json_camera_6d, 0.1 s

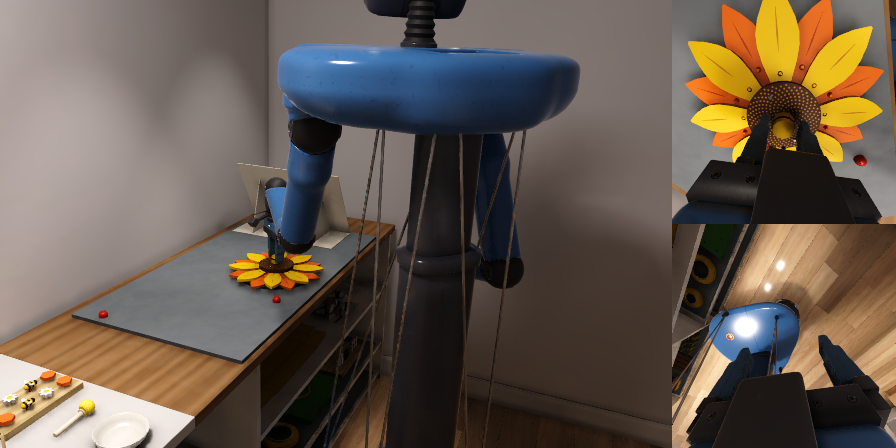R 266 223 1748, -4 95 32, 92 -10 39, 94. L -194 103 1880, -4 95 32, 51 29 -81, 40. Base. Camera 1527, 4 -95 -32
{"right": {"position": [0.266, 0.223, 1.748], "rotation": [-0.397, -0.307, 0.865, 0.917, -0.096, 0.387], "gripper": 0.094}, "left": {"position": [-0.194, 0.103, 1.880], "rotation": [0.861, -0.132, 0.492, 0.508, 0.292, -0.810], "gripper": 0.040}, "base": [0.000, 0.000, 0.000]}

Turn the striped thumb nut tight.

{"right": {"position": [0.266, 0.223, 1.748], "rotation": [-0.397, -0.307, 0.865, 0.917, -0.096, 0.387], "gripper": 0.094}, "left": {"position": [-0.194, 0.102, 1.880], "rotation": [0.537, -0.249, 0.806, 0.843, 0.200, -0.499], "gripper": 0.040}, "base": [0.000, 0.000, 0.000]}
